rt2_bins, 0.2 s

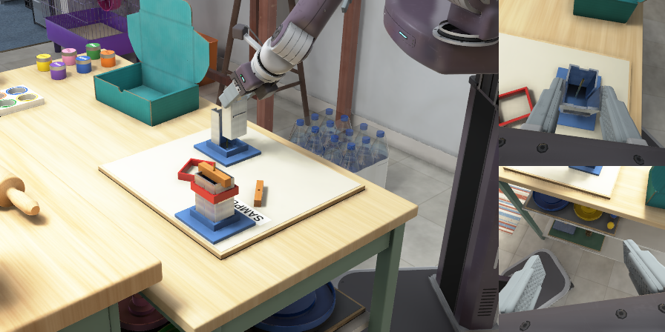R 272 -214 1076, 39 56 -73, 88 -45 13, 94. L 521 151 973, 43 -56 -71, -79 -62 1, 45. Base. Camera 605 1478 1532, -8 -87 -48, -100 8 1

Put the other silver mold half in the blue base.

0 128 128 128 128 128 128 0 130 125 118 127 127 122 160 128 128 128
